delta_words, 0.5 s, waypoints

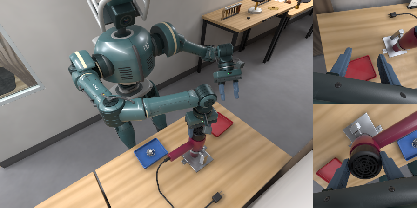R 131 616 418, 0 100 0, -97 0 -24, 59. L 294 577 577, 9 75 -66, -99 0 -14, 52. Base. Camera 812, -5 72 69, 100 7 0

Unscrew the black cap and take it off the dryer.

R right 0 ccw 61 close 10 L right 0 B500500500
